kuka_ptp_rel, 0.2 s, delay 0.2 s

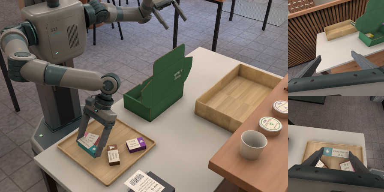R joints 101 21 -106 65 -100 102 125, 763 -291 65, 5 -50 -86, -100 -9 0, 99. L joints -24 65 74 139 -98 89 20, 422 531 208, 82 0 -57, -5 -100 -7, 128. Torso joints 550. Base. Camera 1516 -673 927, -60 53 -61, 66 75 -1

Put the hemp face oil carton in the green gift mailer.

R: PTP_REL {A1 2.27, A2 -0.40, A3 0.82, A4 5.97, A5 0.86, A6 -0.09, A7 -1.59}
R: GRIP(92.4)
L: PTP_REL {A1 -0.02, A2 -0.05, A3 -0.05, A4 0.01, A5 -0.05, A6 -0.04, A7 -0.04}
